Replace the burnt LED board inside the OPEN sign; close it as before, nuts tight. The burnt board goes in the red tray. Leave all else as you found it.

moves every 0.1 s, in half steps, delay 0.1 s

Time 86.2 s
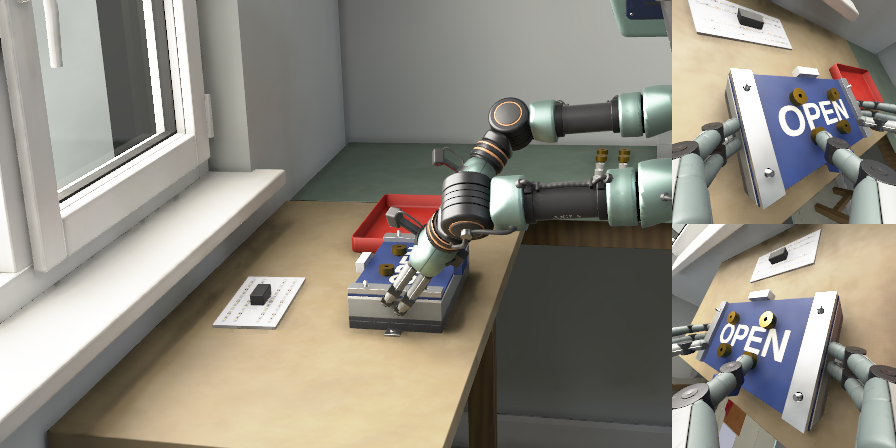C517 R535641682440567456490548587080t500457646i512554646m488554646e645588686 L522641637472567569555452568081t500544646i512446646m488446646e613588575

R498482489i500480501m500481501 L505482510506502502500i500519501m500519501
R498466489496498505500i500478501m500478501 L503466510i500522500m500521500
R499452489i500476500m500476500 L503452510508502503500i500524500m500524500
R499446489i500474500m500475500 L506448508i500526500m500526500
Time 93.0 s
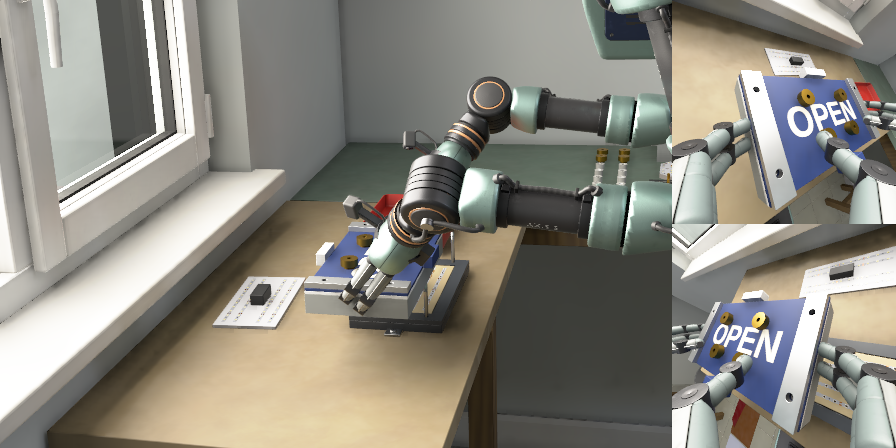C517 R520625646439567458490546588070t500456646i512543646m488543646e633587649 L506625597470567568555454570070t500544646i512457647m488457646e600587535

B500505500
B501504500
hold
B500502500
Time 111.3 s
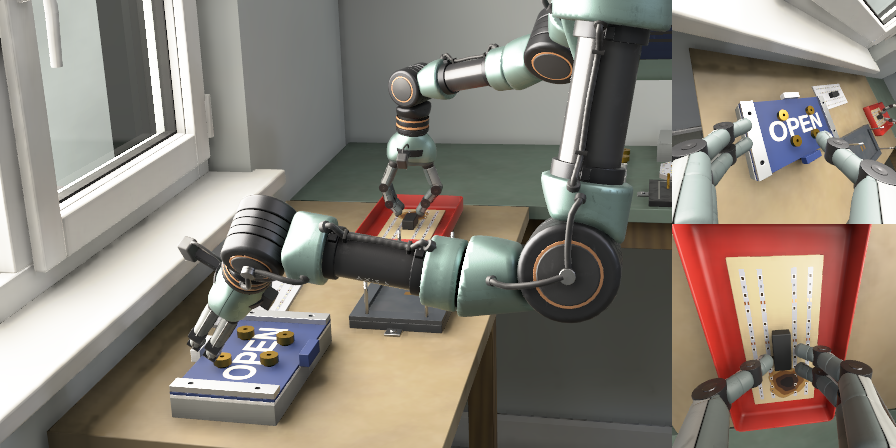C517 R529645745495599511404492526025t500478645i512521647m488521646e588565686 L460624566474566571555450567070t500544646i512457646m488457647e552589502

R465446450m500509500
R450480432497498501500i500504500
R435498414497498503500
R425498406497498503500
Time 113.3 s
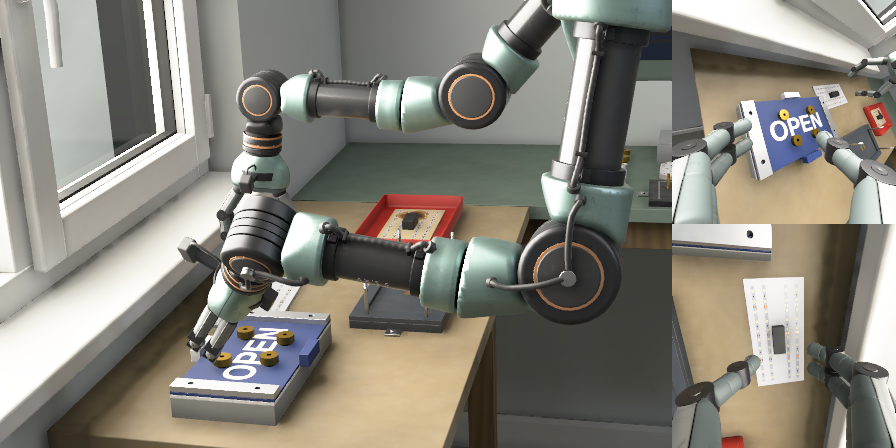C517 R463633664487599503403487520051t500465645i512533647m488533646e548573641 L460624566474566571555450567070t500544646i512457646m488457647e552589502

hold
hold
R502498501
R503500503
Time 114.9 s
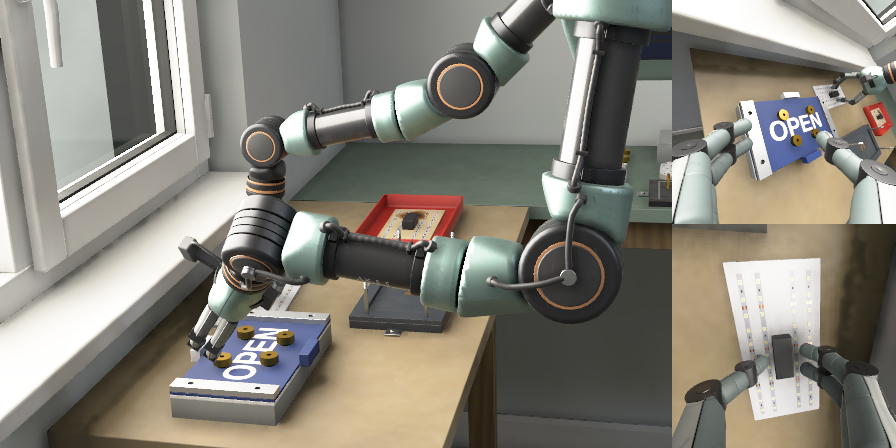C517 R463652665488599502404488524033t500474645i512524647m488525646e544569642 L460624566474566571555450567070t500544646i512457646m488457647e552589502

R503506499i500495500m500495500
R503502499502498501500t500504500i500495500m500495500
R503502499502496501500t500504500i500495500m500495500
R502502501499496502500t500504500i500495500m500495500
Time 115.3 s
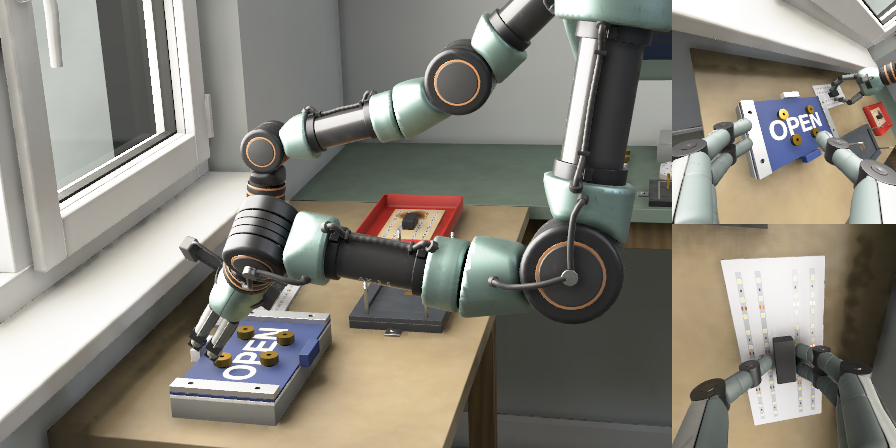C517 R463653665488599503403487522022t500480645i512519647m488519647e543568643 L460624566474566571555450567070t500544646i512457646m488457647e552589502

R502502501499496502500t500504501i500499500m500501500
R504500499500496500500t500499500i500499499m500499499
Rt500509497i500492497m500492497
R504500499500498500500t500518492i500483494m500483494
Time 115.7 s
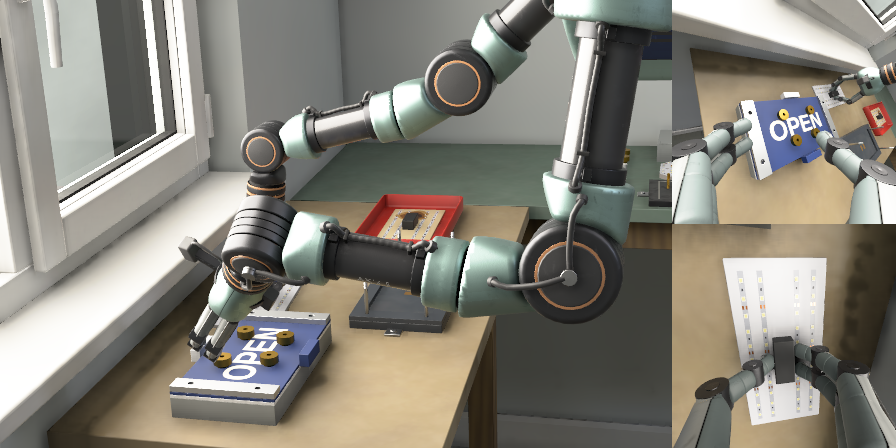C517 R463653665487599502403487520020t500481645i512518647m488518646e543568643 L460624566474566571555450567070t500544646i512457646m488457647e552589502

R504494499t500524488i500478491m500479492
R504484499500502500500
R511462504t500524488
R527446507500504500500
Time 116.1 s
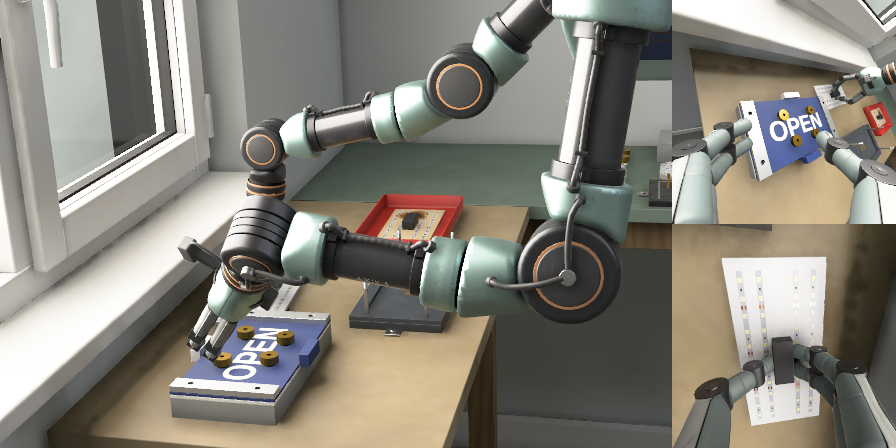C517 R463651665488599502403488520016t500483644i512516646m488516646e544569642 L460624566474566571555450567070t500544646i512457646m488457647e552589502

R560454516500506500500
R591470525500508500500
R610486523500508500500
R615494516500506500500
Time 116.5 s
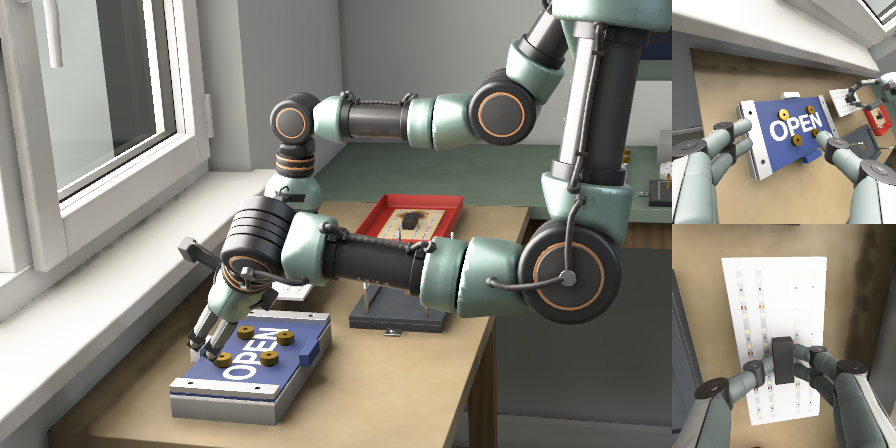C517 R478643669488599503404487525016t500483644i512516646m488516646e558580643 L460624566474566571555450567070t500544646i512457646m488457647e552589502

R616498500500504500500
R618498484
R614498472
R615498468
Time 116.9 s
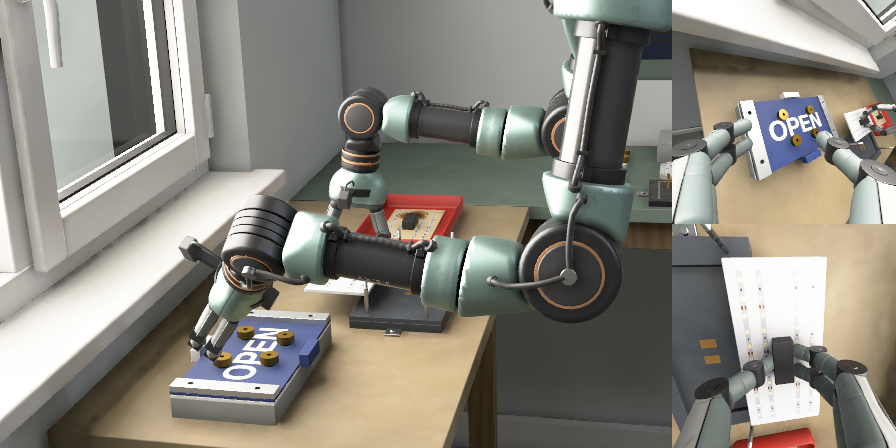C517 R503643667487599504405487527016t500483644i512516646m488516646e584588643 L460624566474566571555450567070t500544646i512457646m488457647e552589502

R601500471
R577500480
R547502487
R516500495
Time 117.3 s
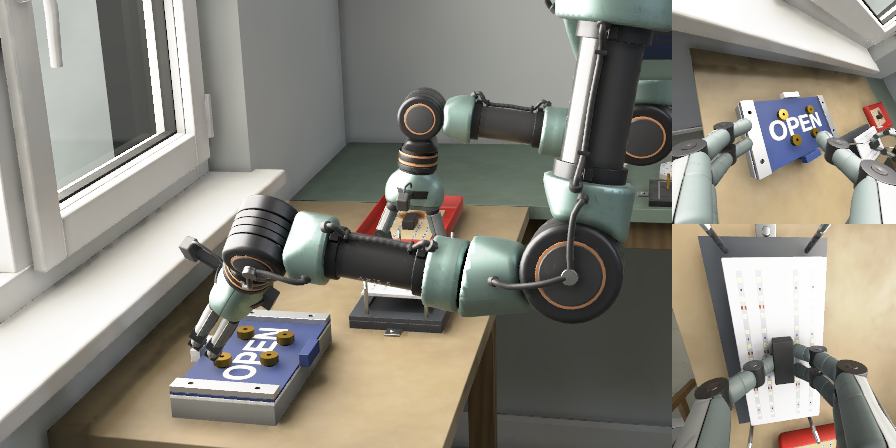C517 R523643661487599503405487527016t500483644i512516646m488516646e606589642 L461624566474566571555450567070t500544646i512457646m488457647e552589502

hold
hold
R498508499501500498500
R496518499
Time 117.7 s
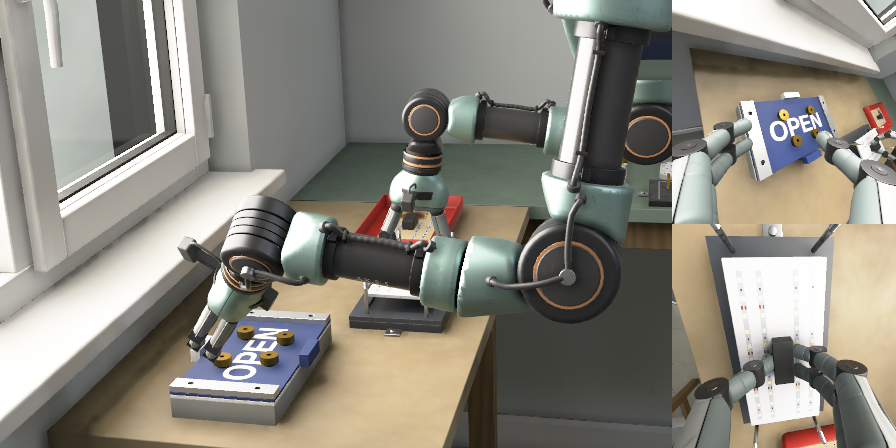C517 R523643661488599503405487527016t500483644i512516646m488516646e608589641 L460624566474566571555450567070t500544646i512457646m488457647e552589502

R497520497499500497500
R501516498
R502512501
R503510499
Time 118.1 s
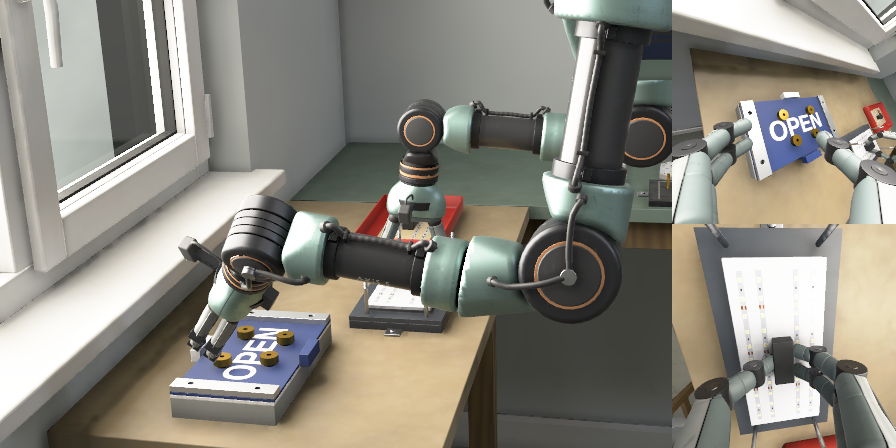C517 R523648661489599503404489527016t500483644i512516646m488516646e606589640 L460624566474566571555450567070t500544646i512457646m488457647e552589502

R501510498
R501508498
R502504501
hold
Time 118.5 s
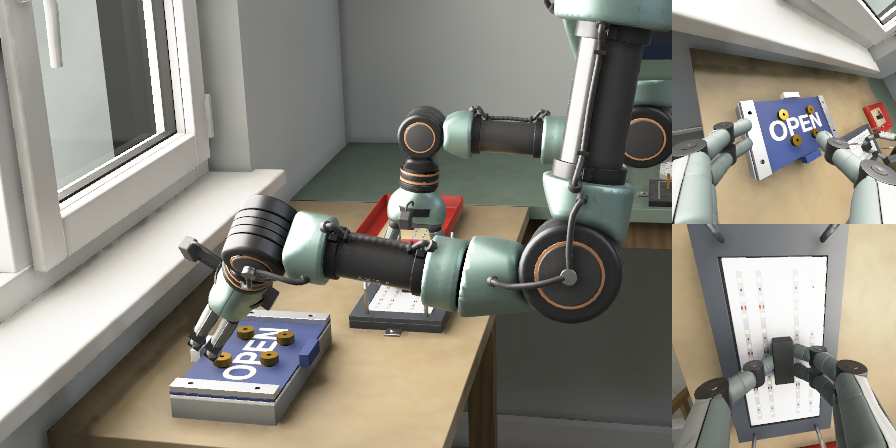C517 R523650661489599503404489527016t500483644i512516646m488516646e606589639 L460624566474566571555450567070t500544646i512457646m488457647e552589502

hold
Rt500519492i500485494m500486495 L502498505
R502502501502498501500t500506498i500495499m500495499 L504500508
R502502501502496501500t500499500i500501500m500501500 L504498506
R502496501t500498500i500502500m500502500
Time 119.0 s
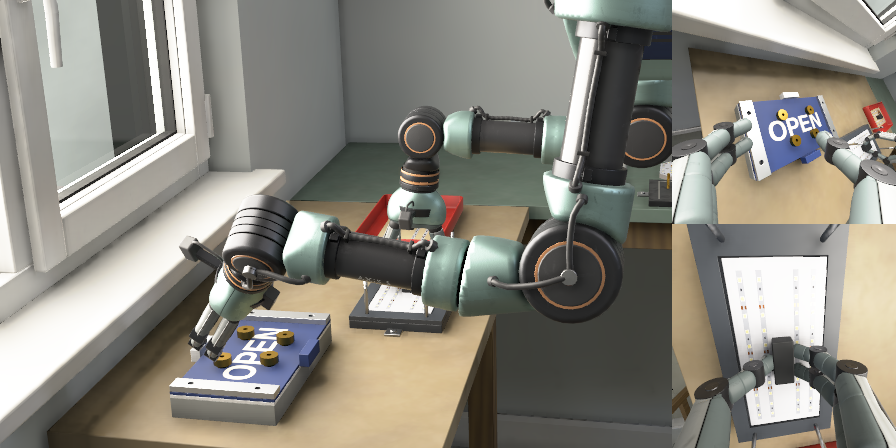C517 R523650661489599504404488526017t500482645i512516646m488516646e606589639 L461624567474566571555450567070t500544646i512457646m488457647e552589503

R502468501500500500500t500497500i500503500m500503500 L502498501
R500436500498504499500t500496500i500504500m500504500
R496418494497510503500t500487500i500513500m500513500
R487418487494514506500t500480500i500521500m500521500
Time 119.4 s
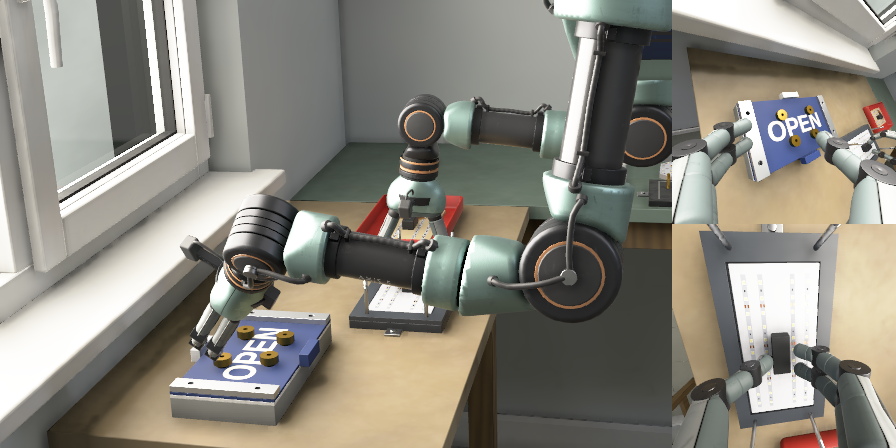C517 R522643661489599503404489527023t500479645i512519647m488519646e606589641 L461624567474566571555450567070t500544646i512457646m488457647e552589503

R478444478489522509500t500480500i500521500m500521500
R466472469482530511500t500487500m500515500
R445482456469546517500
R430478444459558520500
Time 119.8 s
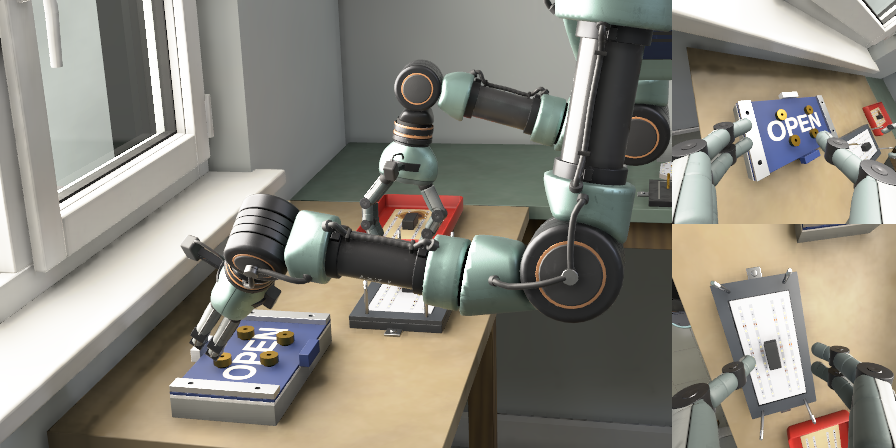C517 R517631657483598497411486544064t500458645i512540647m488539647e604589642 L461624567474566571555450567070t500544646i512457646m488457647e552589503

R425478436451564519500
R422480433447564518500i500501500
R420484432442564514500
R421488435440560509500
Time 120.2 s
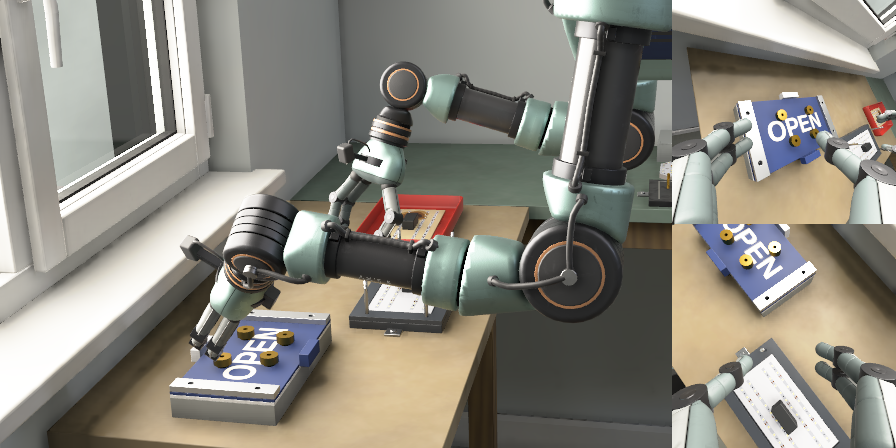C517 R500627643463590477443498582068t500457645i512542647m488542646e598590638 L461624567474566571555450567070t500544646i512457646m488457647e552589503

R425492436439556504500
R428494439440550502500
R447498456453536501500
R467498472468524502500
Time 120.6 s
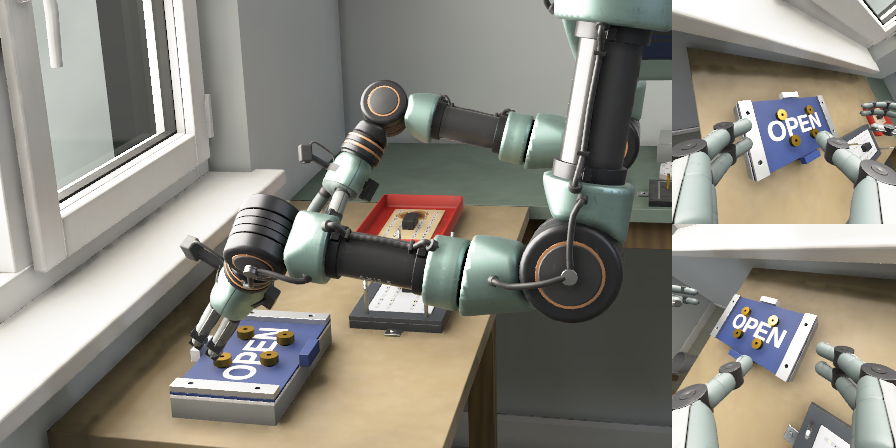C517 R482625629445573459480536591069t500457645i512543647m488542646e590590631 L461624567474566571555450567070t500544646i512457646m488457647e552589503

R486498485483512500500
hold
hold
hold
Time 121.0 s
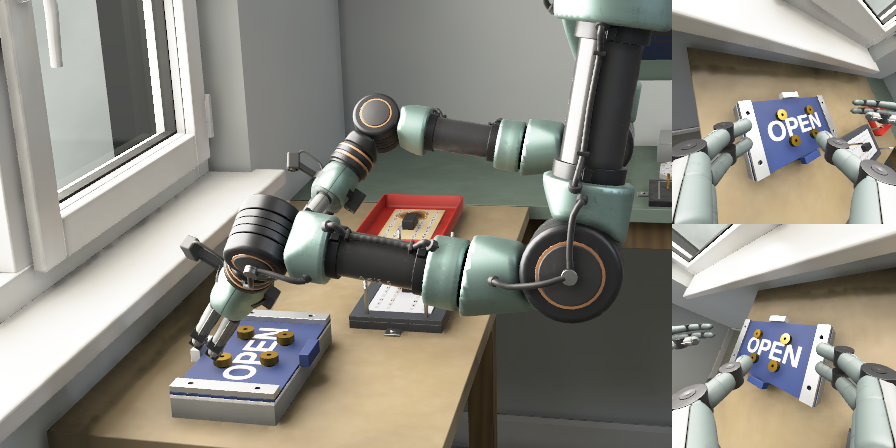C517 R477624625440566455490550586069t500457645i512543647m488542646e589590629 L461624567474566571555450567070t500544646i512457646m488457647e552589503

hold
hold
L502498501
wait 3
R502524501 L502524501
R502554501 L502554501
R504572501 L502574501
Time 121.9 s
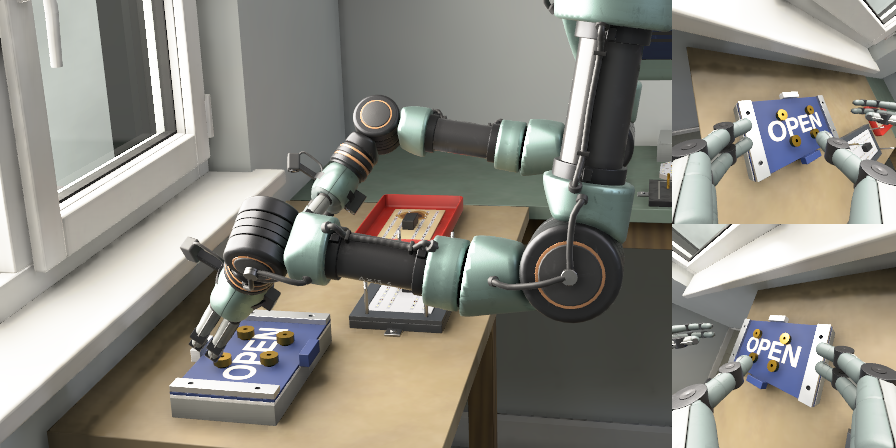C517 R477626625440566455490550586069t500457645i512543647m488542646e589590630 L461626567474566571555450567070t500544646i512457646m488457647e552589504

R504576501 L502576501
R502570501 L502568501
R501550498 L502552501
R499530489 L503532510
